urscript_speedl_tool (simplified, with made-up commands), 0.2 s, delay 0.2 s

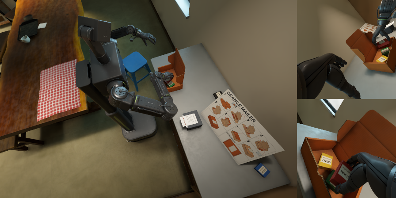R 18 1017 667, 11 99 9, 76 -14 63, 60, tips 13 3 105, 18 76 106, 3 77 105, -10 77 102, -23 73 92. L -109 903 965, 42 90 -15, -84 44 31, 78, tips 13 6 105, 17 -84 106, 3 -85 105, -11 -85 102, -23 -84 88. Base. Camera 1119, -12 89 43, 99 14 0

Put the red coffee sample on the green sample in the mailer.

right: speedl(in_tool([-0.002, 0.003, 0.100, 0.05, 0.00, 0.01]), a=5)
right: rq_move(110)
right: set_thumb([0.000, 0.000, 0.000])
right: set_index([0.000, 0.000, 0.000])
right: set_middle([0.000, 0.000, 0.000])
right: set_ring([0.000, 0.000, 0.000])
right: set_little([0.000, 0.000, 0.000])
left: speedl(in_tool([0.000, 0.000, 0.000, 0.00, 0.00, 0.00]), a=5)
left: rq_move(5)
left: set_thumb([0.000, 0.000, 0.000])
left: set_index([0.000, 0.000, 0.000])
left: set_middle([0.000, 0.000, 0.000])
left: set_ring([0.000, 0.000, 0.000])
left: set_little([0.000, 0.000, 0.000])
set_base([0.000, 0.000, 0.00])
